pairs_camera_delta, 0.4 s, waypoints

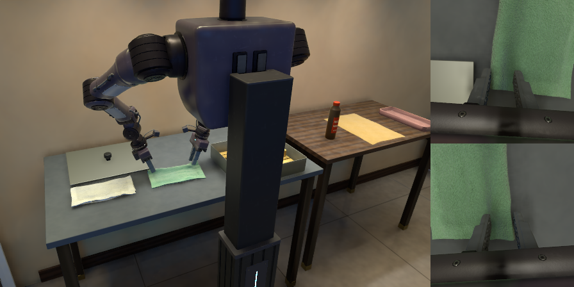R -108 80 1560, -33 89 30, -38 -42 82, 31. L -289 110 1491, 29 79 54, 39 42 -82, 30. Base. Camera 1630, 2 -89 -45

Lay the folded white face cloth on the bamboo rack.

R: position x=+0 y=-70 z=-30 rotation rx=+0.0 ry=+0.0 rz=+0.0 | L: position x=-1 y=-71 z=-29 | base forward=+0 left=+0 turn_left=+0.0
